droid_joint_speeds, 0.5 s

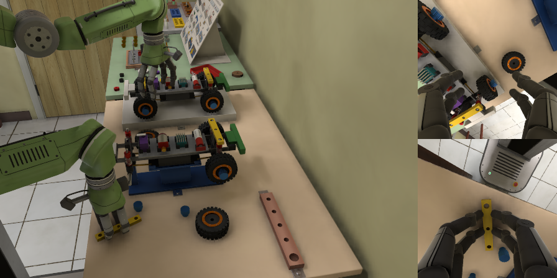R joints -28 -41 47 81 32 -104 -53, 300 -85 15, 0 0 -100, -39 92 0, 12, tips 19 -14 146, 18 14 146, -18 15 146, -18 -13 146. L joints 21 -26 79 48 44 -126 75, 442 339 160, 0 0 -100, -62 -79 0, 88, tips 18 52 147, 18 -52 147, -18 -52 147, -18 52 147. Torso joints 826. Base. Camera 431 -670 670, 14 80 -58, 99 -17 0

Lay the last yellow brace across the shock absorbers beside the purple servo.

[0.00, -0.12, 0.18, 0.10, 0.11, -0.23, 0.20, 1.00, 0.000, 0.000, 0.000, 0.000, 0.000, 0.000, 0.000, 0.000, 0.000, 0.000, 0.002, 0.000, 0.00, 0.00, 0.00, 0.00, 0.00, 0.00, 0.00, 0.30, 0.000, 0.000, 0.000, 0.000, 0.000, 0.000, 0.000, 0.000, 0.000, 0.000, 0.000, 0.000, 0.000, 0.000, 0.000, 0.000]
